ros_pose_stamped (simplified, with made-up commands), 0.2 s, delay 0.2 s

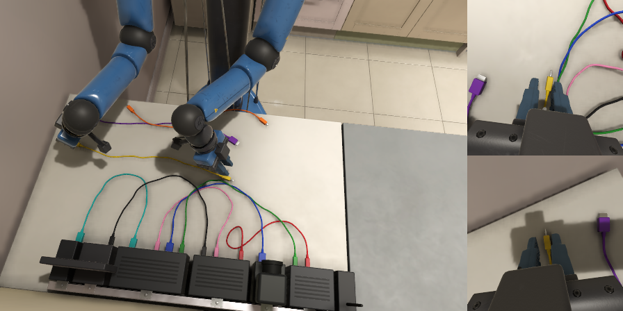R 478 -393 61, -12 -53 -84, -97 23 0, 21. L 517 66 58, 11 41 -91, 97 -25 1, 21. Base. Camera 847 99 888, -41 -2 -91, -11 99 3
right_pose: {position: {x: 0.4778, y: -0.3929, z: 0.0607}, orientation: {x: 0.597, y: -0.750, z: 0.178, w: 0.223}}
right_gripper: {position: 0.0210}
left_pose: {position: {x: 0.5172, y: 0.0656, z: 0.0580}, orientation: {x: -0.771, y: -0.599, z: -0.173, w: 0.130}}
left_gripper: {position: 0.0210}
base: {forward: 0.0000, left: 0.0000, turn_left: 0.000}

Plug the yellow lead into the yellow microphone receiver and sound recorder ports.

right_pose: {position: {x: 0.4783, y: -0.3924, z: 0.0536}, orientation: {x: 0.597, y: -0.749, z: 0.178, w: 0.223}}
left_pose: {position: {x: 0.5218, y: 0.0649, z: 0.0539}, orientation: {x: -0.769, y: -0.602, z: -0.172, w: 0.131}}
